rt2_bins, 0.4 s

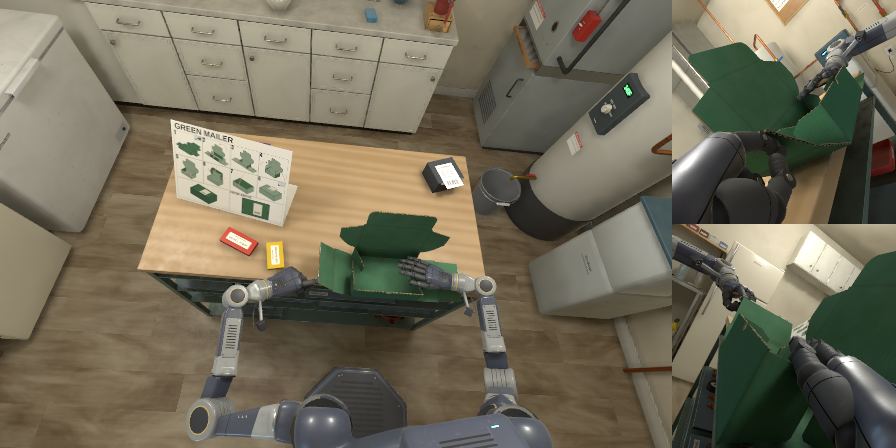R 496 -93 892, 0 64 -77, 27 74 62, 28, tips 49 106 74, 27 143 97, 4 154 102, -17 145 97, -40 123 85. L 452 280 927, 25 -50 -83, -36 75 -56, 0, tips 33 -78 94, 28 -109 121, 5 -40 64, -10 -37 59, -22 -38 54. Base. Camera 158 255 1972, 45 -6 -89, 5 -99 9

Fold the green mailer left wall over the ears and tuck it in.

0 128 128 128 128 128 128 178 128 128 128 128 128 128 128 128 128 128 128 128 129 128 127 146 110 148 132 84 115 255 128 128 128 128 128 128 128 128 128 128 128 128 128 128 128 128 128 128
